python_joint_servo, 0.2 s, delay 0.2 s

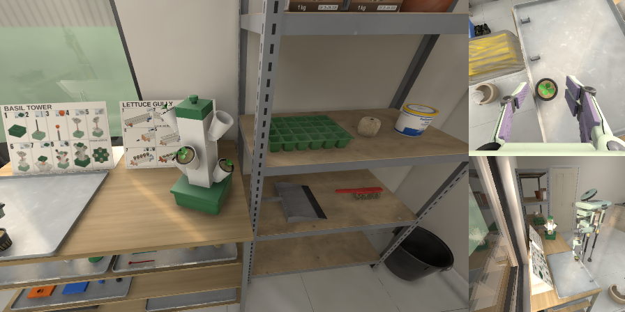R joints -77 92 77 70 117 85 -53, 743 529 920, 24 44 -87, 88 -47 0, 68. Torso joints 617. Base. Head -18 36. Camera 239 -27 1362, 77 -25 -59, -31 -95 0
arm.servo_j([-1.345, 1.605, 1.346, 1.220, 2.035, 1.479, -0.923])
arm.gripper.move(0.068)
torso.move(0.617)
base.move(0.000, 0.000, 0.000)
head.move(-0.318, 0.628)

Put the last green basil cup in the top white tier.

arm.servo_j([-1.356, 1.573, 1.369, 1.245, 2.060, 1.454, -0.941])
